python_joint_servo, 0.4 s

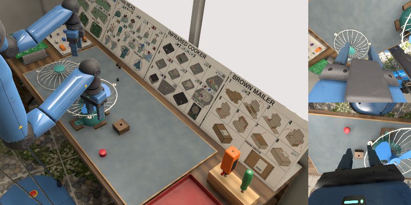R joints -13 -6 116 0 -110 -2, 381 -145 194, 0 0 -100, -27 96 0, 44. L joints 5 16 93 0 -109 -49, 522 256 212, -1 0 -100, -69 -73 1, 58. Torso joints 824. Base. Camera -18 -973 1131, 46 55 -70, 78 -62 3
right.servo_j([-0.227, -0.108, 2.028, 0.004, -1.918, -0.040])
right.gripper.move(0.044)
left.servo_j([0.091, 0.272, 1.628, 0.002, -1.907, -0.849])
left.gripper.move(0.058)
torso.move(0.824)
base.move(0.000, 0.000, 0.000)

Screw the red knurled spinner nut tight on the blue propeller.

right.servo_j([-0.112, -0.182, 1.943, 0.003, -1.760, -0.730])
